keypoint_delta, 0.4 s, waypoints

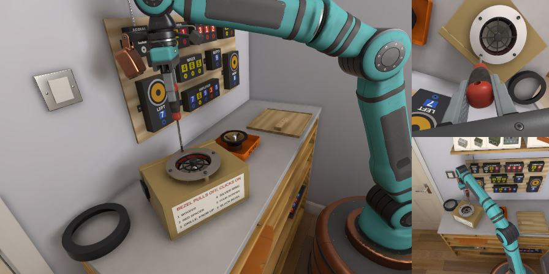R -104 158 567, 0 100 0, -4 0 -100, 30. Camera 1301, -5 46 89, 99 10 0

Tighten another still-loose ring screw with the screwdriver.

R499500502463499469537499527
